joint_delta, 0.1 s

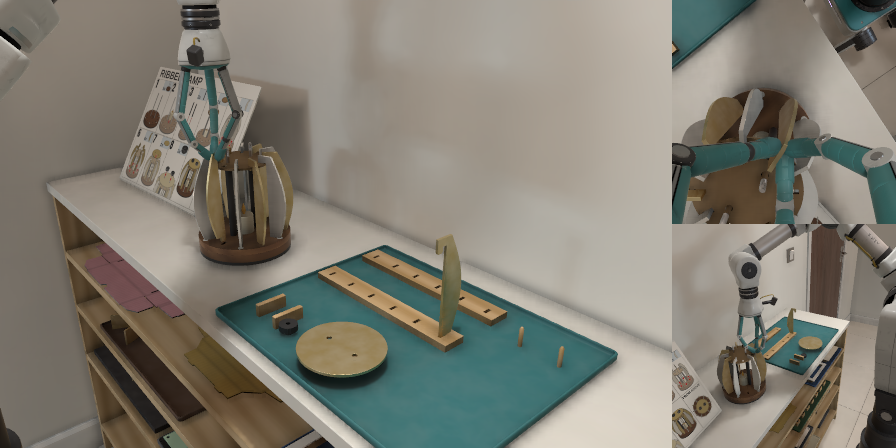R joints 136 -1 -130 88 -38 64 122, 457 132 199, 0 -2 -100, -46 89 -1, 0, tips 0 -9 199, 5 3 199, -4 3 199. Torso joints 340. Base. Camera 59 -779 478, 54 75 -39, 81 -58 -1

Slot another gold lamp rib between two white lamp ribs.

R496498497501497493502505t500512496i486491493m514491493 B500500500
